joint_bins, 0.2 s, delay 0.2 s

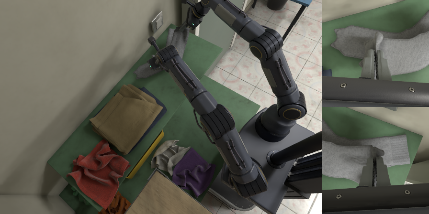R joints -17 44 -48 48 38 68 -50, 697 -260 1224, 51 26 -82, 45 -89 0, 4. L joints -32 49 -13 48 -9 57 0, 686 -23 1223, 53 -22 -82, -39 -92 0, 3. Torso joints 593. Base. Camera 242 409 2070, 31 -27 -91, -80 -59 -10

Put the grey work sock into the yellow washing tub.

135 137 131 119 131 126 129 2 133 137 129 119 129 127 125 3 128 128 128 128
